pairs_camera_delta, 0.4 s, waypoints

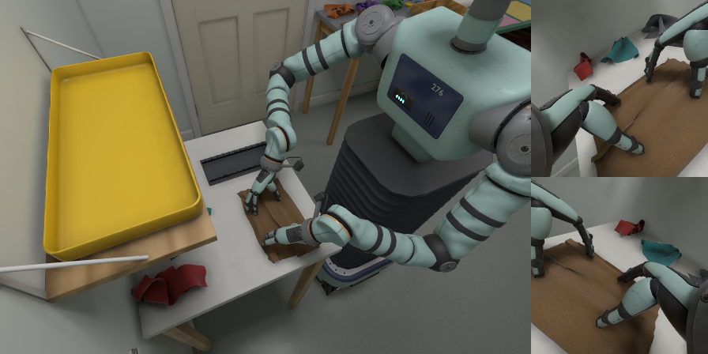R 4 83 799, 22 79 58, -85 44 -28, 74, tips 13 -2 106, 18 81 106, 4 90 105. L 47 161 743, -9 25 96, 96 -23 15, 80, tips 13 6 104, 18 -84 105, 4 -89 105. Base. Camera 709, 3 -59 -80

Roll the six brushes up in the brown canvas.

R: position x=+0 y=+2 z=+3 rotation rx=+0.4 ry=+0.6 rz=-0.4 grip=-19 thumb thumb_x=+0 thumb_y=+12 thumb_z=+1 index index_x=+0 index_y=-6 index_z=+1 middle middle_x=-1 middle_y=-8 middle_z=+1 | L: position x=+0 y=+2 z=+3 rotation rx=+0.3 ry=+0.6 rz=-0.4 grip=-17 thumb thumb_x=+0 thumb_y=-13 thumb_z=+2 index index_x=+0 index_y=+8 index_z=+1 middle middle_x=+0 middle_y=+5 middle_z=+1
